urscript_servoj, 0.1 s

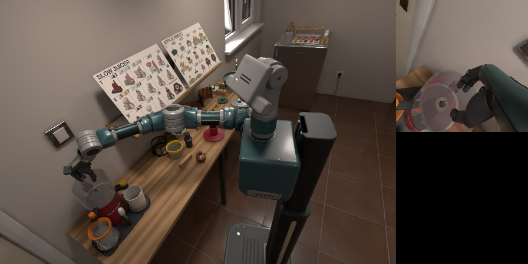R joints 94 -6 -81 44 58 -75 52, 720 138 1047, 0 1 -100, 100 0 0, 42, tips 15 18 124, 24 75 125, 6 75 125, -10 40 66, -21 39 59. Torso joints 668. Base. Camera 82 503 1661, 26 -73 -63, -96 -25 -12
servoj([1.6394, -0.1066, -1.4061, 0.7751, 1.0078, -1.3099, 0.9055])
rq_move(144)
set_thumb([0.015, 0.018, 0.124])
set_index([0.024, 0.075, 0.125])
set_middle([0.006, 0.075, 0.125])
set_ring([-0.010, 0.040, 0.066])
set_little([-0.021, 0.039, 0.059])
set_torso([0.668])
set_base([0.000, 0.000, 0.0000])

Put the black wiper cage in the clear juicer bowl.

servoj([1.6386, -0.1057, -1.4067, 0.7770, 1.0072, -1.3099, 0.9073])
rq_move(140)
set_thumb([0.015, 0.017, 0.124])
set_index([0.024, 0.077, 0.126])
set_middle([0.006, 0.076, 0.125])
set_base([0.000, 0.000, 0.0001])
